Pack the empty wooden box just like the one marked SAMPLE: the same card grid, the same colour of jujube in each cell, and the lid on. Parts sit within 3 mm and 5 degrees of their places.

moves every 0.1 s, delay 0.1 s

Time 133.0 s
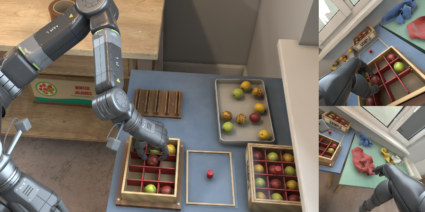C549 R445711356500600500590500456096t515488623i521606624m504606625r487607622l472604602e408685293 L499745417500600500400500507019t515477625i515430626m506456564r490457557l479459552e460678495

Lt500502500m500501505r500502504l500500503
Lm500500506r500501504
Lm500500506l501502505
L499498499m500500502r500500502
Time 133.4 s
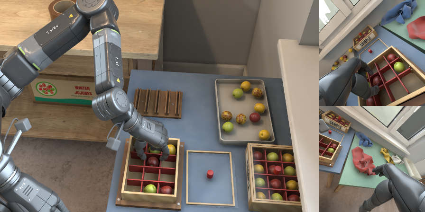C549 R445711356500600500590500456096t515488623i521606624m504606625r487607622l472604602e408685293 L499745417500600500400500507022t515479625i515428626m506456571r490459561l479460556e460678495

Lm500500502r500500502
L499496500m500500502r500500502l500500502
L500488501r500500502
L502480503500501499500m500500502r500500502l500500501
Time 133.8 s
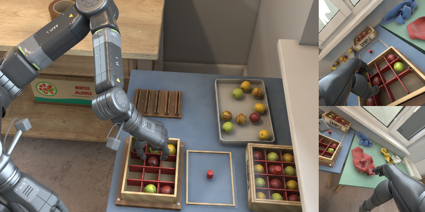C549 R445711356500600500590500456096t515488623i521606624m504606625r487607622l472604602e408685293 L500743417500600500400500507022t515479625i515427626m506457573r490459564l479461559e459677495

L511480512
L522484524500502499500r500501501
L531491533499503498500e489517525
L536495538499503497500e489520525
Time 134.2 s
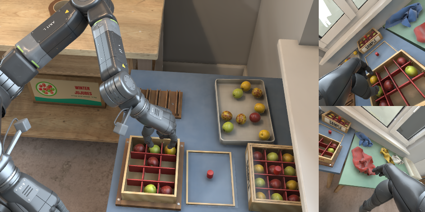C549 R445711356500600500590500456096t515488623i521606624m504606625r487607622l472604602e408685293 L509736426502600500401502510022t515479625i515427626m506457574r490460566l479461560e455679503

L537498539500503497500e490518521
L538498540500503497500e490515518
L537498539500503497500e493514513
L537498539500503497500
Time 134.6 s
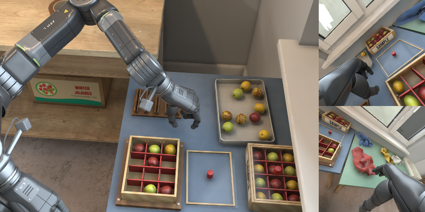C549 R445711356500600500590500456096t515488623i521606624m504606625r487607622l472604602e408685292 L526736443505600499401505515022t515479625i515427626m506457574r490460566l479461560e451686511

L537499539500503497500
L536499539500503497500
L537498539500503497500
L537498538500504497500
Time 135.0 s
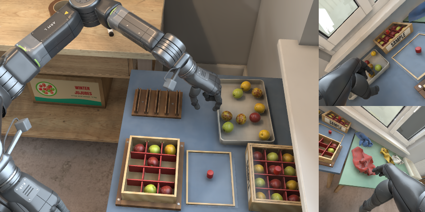C549 R445711356500600500590500456096t515488623i521606624m504606625r487607622l472604602e408685292 L542736460508600498402508519022t515479625i515427626m506457574r490460566l479461560e450689513

L537499538500504497500
L537499538499503497500
L536502538499503497500
L532506534500503497500
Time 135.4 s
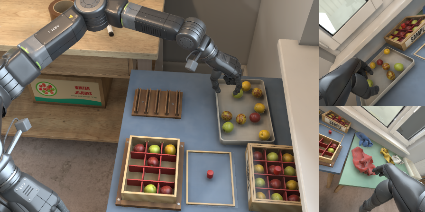C549 R445711356500600500590500456096t515488623i521606624m504606625r487607622l472604602e408685292 L559737477511599496404512524022t515479625i515427626m506457574r490460566l479461560e455691508

L523511525
L514514515500501498500
L506509507500501498500
L501502502
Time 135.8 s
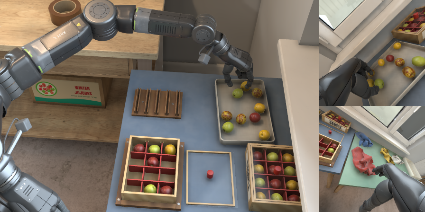C549 R445711356500600500590500456096t515488623i521606624m504606625r487607622l472604602e408685292 L567743485513599496405514526022t515479625i515427626m506457574r490460566l479461560e460696504

hold
hold
hold
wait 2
L498498498
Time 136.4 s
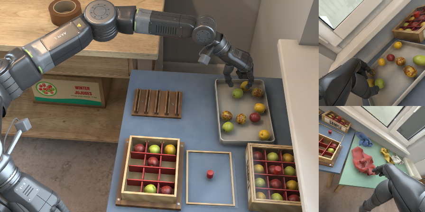C549 R445711356500600500590500456096t515488623i521606624m504606625r487607622l472604602e408685292 L567743485514599496405514526022t515479625i515427626m506457574r490460566l479461560e460696504

hold
L498498499
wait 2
L498506500
L498513500
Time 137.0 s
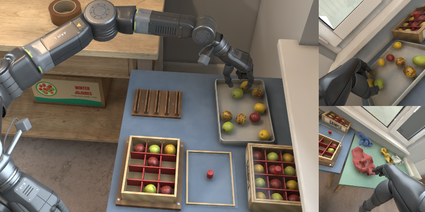C549 R445711356500600500590500456096t515488623i521606624m504606625r487607622l472604602e408685292 L567743485514599496405514526022t515479625i515427626m506457574r490460566l479461560e460696504

L498517500
L499514500500500500500
L498508500
hold
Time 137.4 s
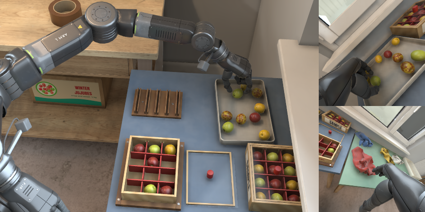C549 R445711356500600500590500456096t515488623i521606624m504606625r487607622l472604602e408685292 L566750485513599496405514526022t515479625i515427626m506457574r490460566l479461560e460698505

hold
hold
L499498499t500497500i500504500
Lt500494500i500507500
Li500507500
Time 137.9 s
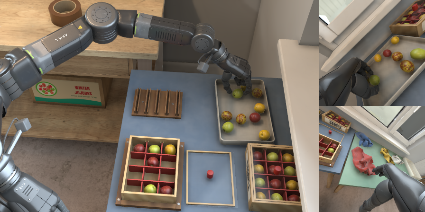C549 R445711356500600500590500456096t515488623i521606624m504606625r487607622l472604602e408685292 L566750485513599496405514526019t515477625i515430626m506457574r490460566l479461560e460698505

Lt500498500i500503500
Lt501495499i501506498m500500499l500500499
Lt501492498i501509497m500500497r500500497l500500497
L498497499
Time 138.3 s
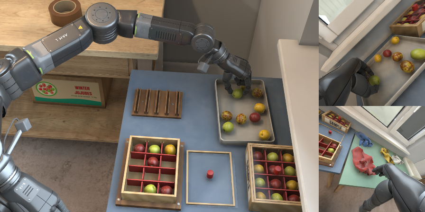C549 R445711356500600500590500456096t515488623i521606624m504606625r487607622l472604602e408685292 L566750485513599496405514526016t515475625i515433626m507457574r490460565l479461559e460698505

L498488499t501491498i501509498m500500497r500500497l501500497
L498477498500501500500t500491498m500500497r500500497l501499498
L493467492500506501500m500500497l501499498
L486463483501512502500m500500497r500500497l500500498
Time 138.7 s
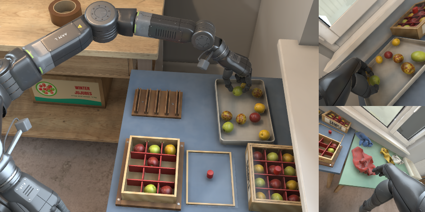C549 R445711356500600500590500456096t515488623i521606624m504606625r487607622l472604602e408685292 L566744484513599496405514528015t515475624i515433625m507457570r491460561l479460555e459695505

L477471472501516502500
L469481463501518502500m500500497r499499498l500499498e491498509
L465490459501519502500
L464494457501519502500
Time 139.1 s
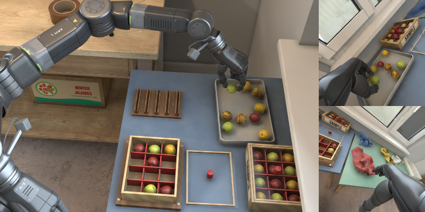C549 R445711356500600500590500456096t515488623i521606624m504606625r487607622l472604602e408685292 L556734472510599495414511550015t515475624i515433625m507456566r490460559l479460553e456693509

L464497455501519502500m500499499r500499499
L464498456501518502500
L464499456501518502500
L464499456501519502500
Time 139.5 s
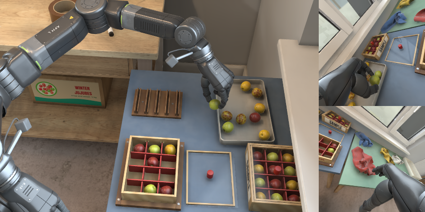C549 R445711356500600500590500456096t515488623i521606624m504606625r487607622l472604602e408685292 L541733453506600495430508571016t515475624i515433625m507456565r490459558l479459553e454692510

L465499455502519502500
L465499456502518502500
L464499456502518502500e509500491
L465500457502518502500e510500488
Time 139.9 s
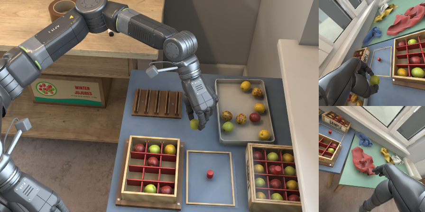C549 R445711356500600500590500456096t515488623i521606624m504606625r487607622l472604602e408685292 L526733435502600497452504588016t515475624i515433625m507456565r490459558l479459553e456691507

L466505459502518501500
L470508464501516501500
L479513474501512501500
L488516485501508500500
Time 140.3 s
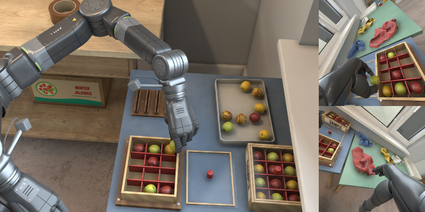C549 R445711356500600500590500456096t515488623i521606624m504606625r487607622l472604602e408685293 L512736418500600500476500597016t515475624i515433625m507456565r490459558l479459553e460690502

L494511494500505500500
L497503498
hold
hold
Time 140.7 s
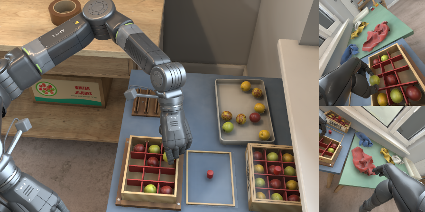C549 R445711356500600500590500456096t515488623i521606624m504606625r487607622l472604602e408685293 L510740416500600500482500598016t515475624i515433625m507456565r490459558l479459553e461691501

L499503500
L498507499
L498509499
L499508500
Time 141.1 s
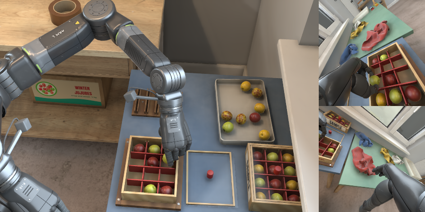C549 R445711356500600500590500456096t515488623i521606624m504606625r487607622l472604602e408685293 L510743416500600500482500598016t515475624i515433625m507456565r490459558l479459553e461692502

L499505500
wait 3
Lt500496499i500504499
Lt499500500i500501500
Lt500501500i500499500
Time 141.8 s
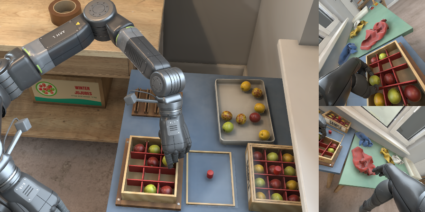C549 R445711356500600500590500456096t515488623i521606624m504606625r487607622l472604602e408685293 L510745416500600500482500598016t515476624i515433625m507456565r490459558l479459553e461693502

Lt500501500i500498500
L499498499t500502500i500498500
Lt500503500i500497500
Lt500502500m500501503r500500502l500501502
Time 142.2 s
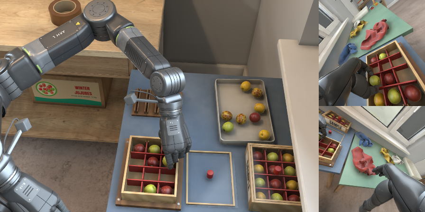C549 R445711356500600500590500456096t515488623i521606624m504606625r487607622l472604602e408685293 L510745416500600500482500598020t514478624i515430626m507456565r490459558l479459553e461693502

L499498500t501501500i500498500m500501506r500501504l501502503
Lm500500506l501502503
Lm499500505l501502503
Lr500500502l500500502
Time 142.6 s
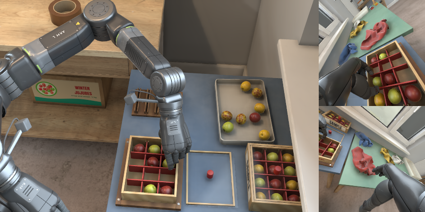C549 R445711356500600500590500456096t515488623i521606624m504606625r487607622l472604602e408685293 L510745416500600500482500598022t515479624i515428626m507457570r490460561l479461555e461693502

Lm500500502r500500502l500500502
L499493500m500500502r500500502
L499484500500499500500r500500502l500500502
L506479504500497498500r500500502
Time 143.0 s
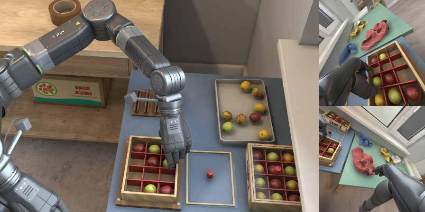C549 R445711356500600500590500456096t515488623i521606624m504606625r487607622l472604602e408685293 L510742416500600500481500598022t515479624i515427626m506457574r490460564l479461558e461692502

L518481512499494496500r500500502
L529487521498491495500
L537493526498490493500
L541496529499489492500
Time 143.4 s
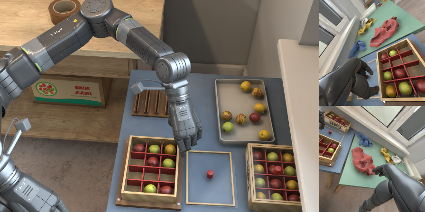C549 R445711356500600500590500456096t515488623i521606624m504606625r487607622l472604602e408685293 L522736424507600498470504595022t515479624i515427626m506457574r490460566l479461559e459691504

L543498529500488492500
L542498529500488491500
L541499528500489491500
L542499528500489491500e505507495
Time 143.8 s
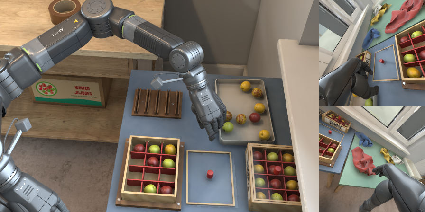C549 R445711356500600500590500456096t515488623i521606624m504606625r487607622l472604602e408685292 L541736437519598499455509589022t515479624i515427626m506457574r490460566l479461559e459692504

L542499528500488491500
L542499528501488492500
L542499528501488492500
L541502527502489491500
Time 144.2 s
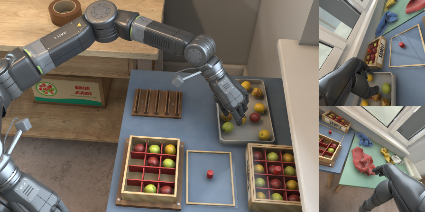C549 R445711356500600500590500456096t515488623i521606624m504606625r487607622l472604602e408685292 L558736447529596504443514581022t515479624i515427626m506457574r490460566l479461559e462694501

L538505525502489492500
L531509520502490493500
L521513513502493494500
L511512507502495496500
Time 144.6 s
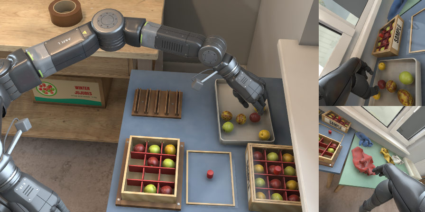C549 R445711356500600500590500456096t515488623i521606624m504606625r487607622l472604602e408685292 L575741458538592511433519571022t515479624i515427626m506457574r490460566l479461559e467697493

L503506503
hold
L498498499500500499500
hold
